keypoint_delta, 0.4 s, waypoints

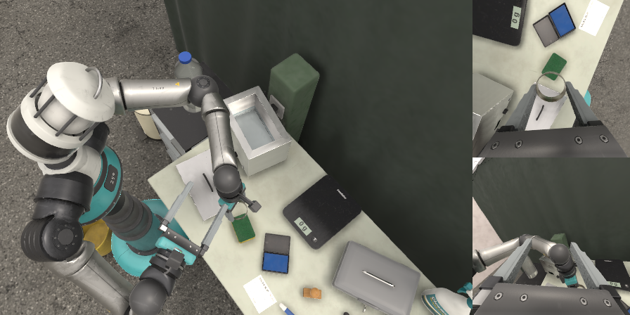R -75 738 233, 45 7 89, 80 40 -44, 80. L -11 1052 299, 10 99 -5, -52 0 -85, 58. Camera 1988, -1 91 41, 100 1 0

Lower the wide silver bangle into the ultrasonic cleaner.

R500500500500500500500500500 L529453629536499504470500518
